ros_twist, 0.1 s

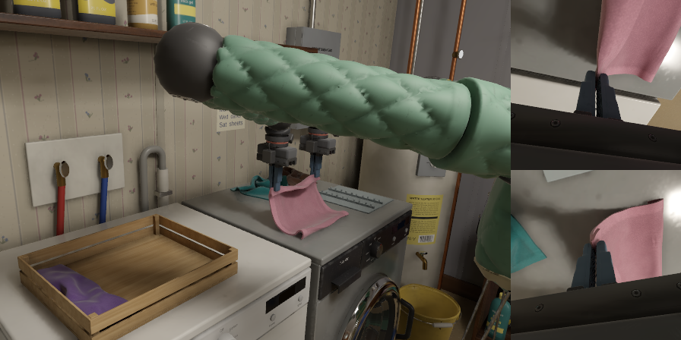R 696 -99 121, 0 0 -100, -100 -1 0, 4. L 695 112 119, 0 0 -100, -100 -1 0, 4. Base. Camera 35 944 449, 64 -72 -26, -74 -67 4

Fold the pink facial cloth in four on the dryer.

right_twist: {linear: {x: 0.058, y: -0.002, z: -0.053}, angular: {x: 0.00, y: 0.00, z: 0.00}}
right_gripper: {position: 0.005}
left_twist: {linear: {x: 0.057, y: 0.006, z: -0.053}, angular: {x: 0.00, y: 0.00, z: 0.00}}
left_gripper: {position: 0.005}
cmd_vel: {linear: {x: 0.000, y: 0.000}, angular: {z: 0.00}}
